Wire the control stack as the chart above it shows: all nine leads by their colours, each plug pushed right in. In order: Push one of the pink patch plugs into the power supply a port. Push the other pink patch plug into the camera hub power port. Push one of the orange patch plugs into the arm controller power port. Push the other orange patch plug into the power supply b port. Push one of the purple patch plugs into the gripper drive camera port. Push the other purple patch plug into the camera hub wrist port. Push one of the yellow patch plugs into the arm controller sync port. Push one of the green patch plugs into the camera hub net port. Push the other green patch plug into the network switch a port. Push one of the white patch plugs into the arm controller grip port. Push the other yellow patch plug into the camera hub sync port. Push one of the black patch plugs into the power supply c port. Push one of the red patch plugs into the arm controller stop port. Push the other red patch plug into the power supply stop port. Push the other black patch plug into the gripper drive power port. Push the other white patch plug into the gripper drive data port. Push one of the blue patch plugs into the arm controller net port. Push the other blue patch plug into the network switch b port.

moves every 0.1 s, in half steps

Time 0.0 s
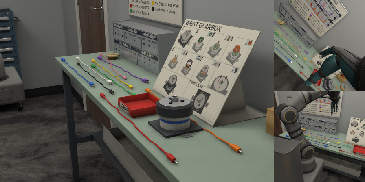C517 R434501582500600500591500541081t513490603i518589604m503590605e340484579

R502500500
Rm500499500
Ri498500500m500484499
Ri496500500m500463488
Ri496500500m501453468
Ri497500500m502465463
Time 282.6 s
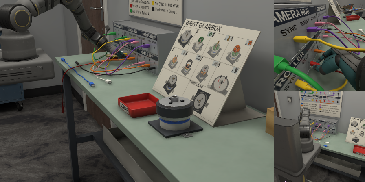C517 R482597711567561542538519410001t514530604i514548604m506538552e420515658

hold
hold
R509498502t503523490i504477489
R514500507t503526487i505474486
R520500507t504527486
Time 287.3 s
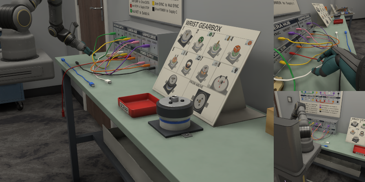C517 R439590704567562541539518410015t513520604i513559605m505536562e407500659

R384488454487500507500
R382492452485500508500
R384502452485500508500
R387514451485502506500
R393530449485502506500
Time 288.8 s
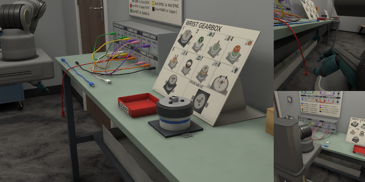C517 R387633677560576524538499407015t513520604i513559605m505536562e383532675

R512612489
R513598493
R513584495
R512564497
R510542498
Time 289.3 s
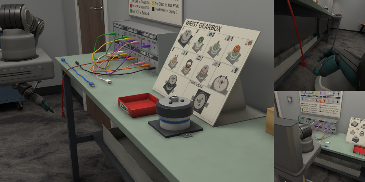C517 R390656676560576524538500407015t513520604i513559605m505536562e380552672

R506520499
R502508500500500502500
hold
hold
hold
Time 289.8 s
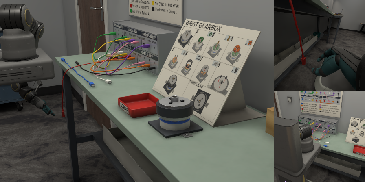C517 R390659676560577524538500407015t513520604i513559605m505536562e380554672

R516500500501484498500
R532502503501470494500
R542504504501464494500
R541506509501472494500
R538506513501482498500
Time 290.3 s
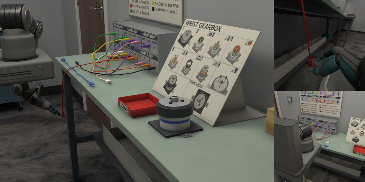C517 R397659678556574536556498417015t513520604i513559605m505536562e379553672

R532504515
R524502515500496500500
R519502510
R512502505
hold
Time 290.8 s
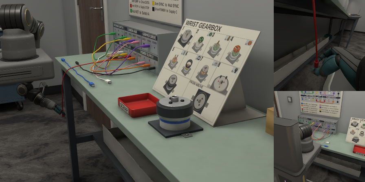C517 R402660680556574538558498418015t513520604i513559605m505536562e380554672

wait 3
R502498500t500505500i500495500
R504496499
R506496499t500505500i500494500
Rt500504500i500494500
Rt500504500i500494500
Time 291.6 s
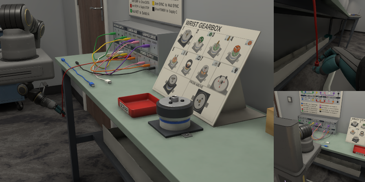C517 R402660680556574538558498419006t513526605i513552606m505536562e381553672

Rt500504500i501494500
Rt500505500i501494500
R500496498t500505499i501494498
R497484497t501513495i502486494m500500498
R493470498t503521490i504479489m500500497
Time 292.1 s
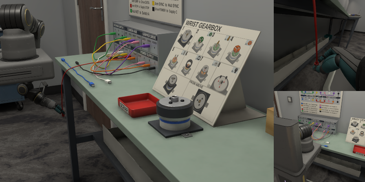C517 R402659680556574538558498419002t512528605i513548606m505537562e381552672

R491462496t503523490i504479489
R493462496t503523490i504478490m500500497
R497474497
R500486498m500500497
Ri504478489
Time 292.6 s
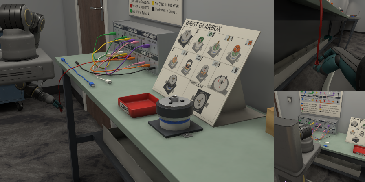C517 R401652679555574538558498419000t512529604i514548606m505537558e381546674

hold
Rt504522491m500500498
hold
hold
R502500500m500500498
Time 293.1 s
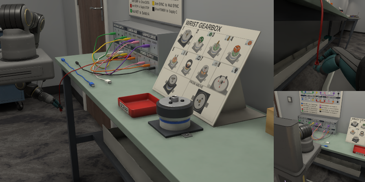C517 R400652679556574538558498418000t512529604i513547605m505537555e381546674

R506500501 B498500500
R510500500 B496501500
R515498501m500501499 B494502500
R519498502 B492502500
R523498503 B490502500
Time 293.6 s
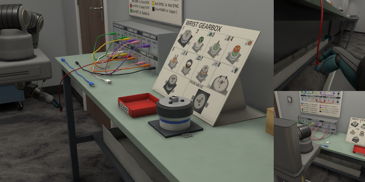C517 R400652679556574538558498418001t512529604i513547605m505538553e380546673

R525498502 B489503500
R527500502 B488504500
R532500503 B487504500
R535500502 B485504500
R538498503 B484504500
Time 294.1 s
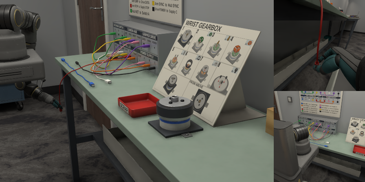C517 R400653679556574538558498418001t512529604i513547605m505538553e376545673

R538498505 B484504500
R538498505 B484505500
R538498503 B484505500
R536500504 B484504500
R536500504t505522491 B485504500
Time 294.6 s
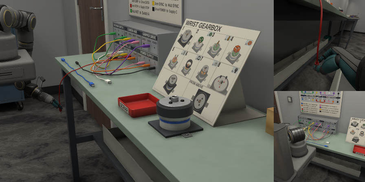C517 R400652679556574538558498418001t512529604i513547605m505538553e372544671

R533498502 B486504500
R532498503 B487504500
R529500501 B489503500
R525500502 B490502500
R521500501 B492502500
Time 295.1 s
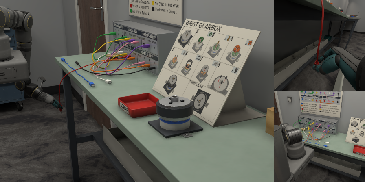C517 R400652679556574538558498419001t514529604i513547605m505538553e368544670

R516498500 B493502500
B496502500
R506498501 B498501500
hold
hold
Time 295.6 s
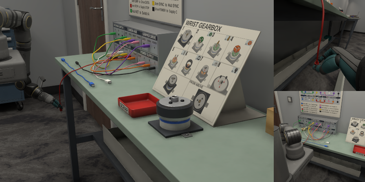C517 R400652679556574538558498418001t514529604i513547605m505538553e367543670

hold
R499468488493502512500
R499438478484504527500
R501414471478506536500
R503412468476506537500
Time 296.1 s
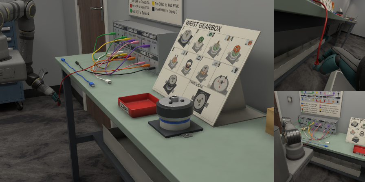C517 R400642675544585529556499417001t514529604i513547605m505538553e373530669

R507408461476502537500
R512404454478498536500
R520402446477494534500
R525402443476490530500
R531404441478484528500
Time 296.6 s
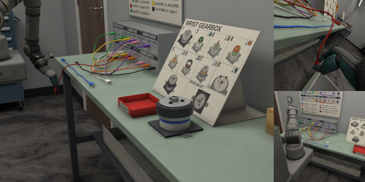C517 R402620664519597514559500419001t514529604i513547605m505538553e385504655

R535406442478480528500t501523490
R541414447479474524500
R545424454480470519500
R547438464483464514500
R549446472484462512500
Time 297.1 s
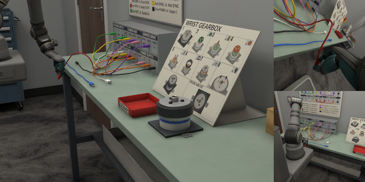C517 R411603653501600501576500436001t513529604i513547605m505538553e386485636

R550454478486460510500
R549458482486460510500
R548464484487460507500
R544468487489458505500
R543474490488458503500
